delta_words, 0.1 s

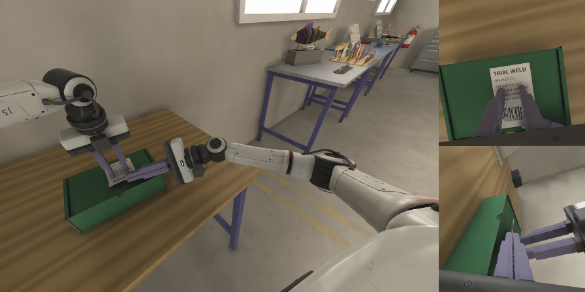R -253 370 318, -95 18 -24, -26 -90 34, 0. L -305 370 345, -9 99 11, 79 0 61, 28. Base. Camera 462, 0 63 78, 100 0 0

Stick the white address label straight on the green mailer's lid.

R left 1 up 6 near 1 tipaway 0 open 13 L right 1 down 8 near 1 tipaway 0 open 1 B500500500
